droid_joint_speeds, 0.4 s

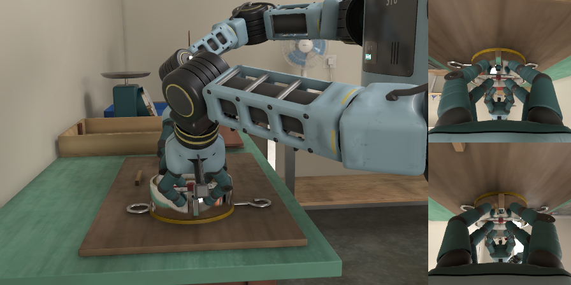R joints 94 45 -112 101 -58 44 34, 466 -59 69, -3 61 -79, -100 -5 0, 29, tips 18 -21 131, 19 24 131, -19 18 130, -19 -18 131. L joints 46 49 -54 107 -91 68 47, 458 89 69, 4 -62 -79, 100 5 0, 29, tips 18 21 130, 19 -24 131, -19 -18 131, -19 18 131. Torso joints 651. Base. Camera 472 781 290, -7 -98 -21, -100 7 -2

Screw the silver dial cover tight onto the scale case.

[0.00, 0.01, 0.00, 0.01, 0.00, 0.00, 0.00, 0.75, 0.000, 0.000, 0.000, 0.000, -0.006, 0.001, 0.000, 0.001, 0.002, 0.000, -0.003, 0.000, 0.00, 0.00, 0.00, 0.00, 0.00, 0.00, 0.00, 0.75, 0.000, -0.002, 0.003, 0.000, 0.006, 0.000, 0.000, 0.000, 0.000, 0.000, 0.002, 0.002, 0.000, 0.000, 0.000, 0.000]
